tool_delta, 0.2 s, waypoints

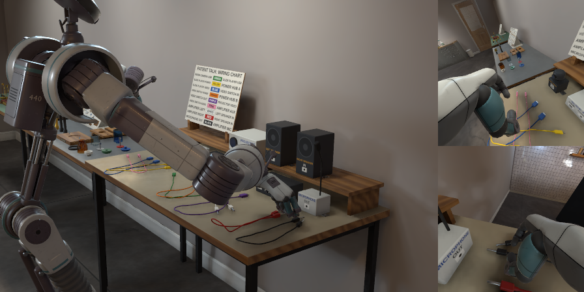R 254 740 1819, 32 93 17, 49 -1 -87, 8, tips 24 38 133, 26 79 135, 9 54 93. L -381 535 2497, 20 97 14, 59 0 -81, 20, tips 24 -30 134, 25 -87 135, 8 -54 93. Base. Camera 1571, 0 26 97, 100 0 0

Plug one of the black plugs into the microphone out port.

R508503479501500497507t500495500i499505500m499500500 L500500500t500500500i500500500m500500500 B500500500
